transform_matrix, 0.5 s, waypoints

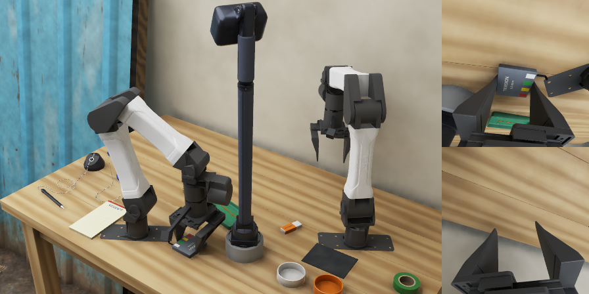R 299 -246 123, -9 2 -100, 2 100 2, 75. L 0 151 15, 14 -2 -99, 58 81 6, 65. Camera -1199 -27 984, 87 6 -49, 7 -100 0
right matrix: -0.995 0.025 -0.092 0.299 0.023 1.000 0.021 -0.246 0.093 0.019 -0.995 0.123; gripper: 0.075
left matrix: -0.803 0.579 0.141 0.000 0.582 0.813 -0.023 0.151 -0.128 0.064 -0.990 0.015; gripper: 0.065

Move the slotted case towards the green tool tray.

left matrix: -0.614 0.785 0.084 0.033 0.786 0.618 -0.023 0.143 -0.070 0.052 -0.996 0.038; gripper: 0.060
